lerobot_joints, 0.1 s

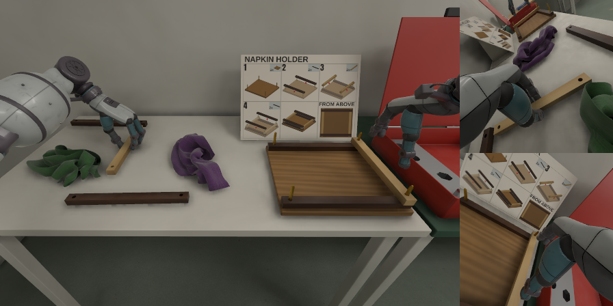R joints 151 74 -111 111 71 -62 46, 751 -419 115, 1 0 -100, 100 -6 1, 119, tips 22 -12 152, 30 128 154, 6 128 155. L joints 110 38 -54 52 100 -95 -78, 900 351 21, -1 1 -100, -1 100 1, 20, tips 22 -37 153, 30 -77 155, 6 -78 155. Torso joints 267. Base. Head 0 35. Camera 269 0 432, 81 0 -58, 0 -100 0
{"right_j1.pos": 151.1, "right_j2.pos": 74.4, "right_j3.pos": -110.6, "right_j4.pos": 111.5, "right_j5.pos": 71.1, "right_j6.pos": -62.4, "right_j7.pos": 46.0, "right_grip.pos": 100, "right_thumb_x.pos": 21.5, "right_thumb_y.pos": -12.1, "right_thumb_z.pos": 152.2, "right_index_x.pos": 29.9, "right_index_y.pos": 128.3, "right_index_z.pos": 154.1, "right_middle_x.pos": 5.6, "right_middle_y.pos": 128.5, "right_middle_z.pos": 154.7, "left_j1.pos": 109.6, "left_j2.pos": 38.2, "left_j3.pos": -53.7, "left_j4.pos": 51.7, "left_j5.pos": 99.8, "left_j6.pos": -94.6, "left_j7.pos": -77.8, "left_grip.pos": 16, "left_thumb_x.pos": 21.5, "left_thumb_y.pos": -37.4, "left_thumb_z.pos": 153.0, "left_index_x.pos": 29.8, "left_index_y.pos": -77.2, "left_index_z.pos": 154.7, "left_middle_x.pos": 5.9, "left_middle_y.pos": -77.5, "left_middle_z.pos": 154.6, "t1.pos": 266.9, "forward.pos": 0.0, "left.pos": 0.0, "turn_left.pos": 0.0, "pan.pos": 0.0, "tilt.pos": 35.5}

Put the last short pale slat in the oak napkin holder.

{"right_j1.pos": 151.1, "right_j2.pos": 74.4, "right_j3.pos": -110.6, "right_j4.pos": 111.5, "right_j5.pos": 71.1, "right_j6.pos": -62.3, "right_j7.pos": 46.0, "right_grip.pos": 100, "right_thumb_x.pos": 21.4, "right_thumb_y.pos": -12.5, "right_thumb_z.pos": 152.7, "right_index_x.pos": 29.8, "right_index_y.pos": 128.4, "right_index_z.pos": 154.0, "right_middle_x.pos": 5.7, "right_middle_y.pos": 128.4, "right_middle_z.pos": 154.6, "left_j1.pos": 110.2, "left_j2.pos": 38.4, "left_j3.pos": -53.4, "left_j4.pos": 52.3, "left_j5.pos": 99.8, "left_j6.pos": -95.3, "left_j7.pos": -77.0, "left_grip.pos": 3, "left_thumb_x.pos": 24.5, "left_thumb_y.pos": -66.4, "left_thumb_z.pos": 143.0, "left_index_x.pos": 29.7, "left_index_y.pos": -57.8, "left_index_z.pos": 146.9, "left_middle_x.pos": 6.0, "left_middle_y.pos": -67.9, "left_middle_z.pos": 149.8, "t1.pos": 267.0, "forward.pos": 0.0, "left.pos": 0.0, "turn_left.pos": 0.0, "pan.pos": 0.0, "tilt.pos": 35.5}
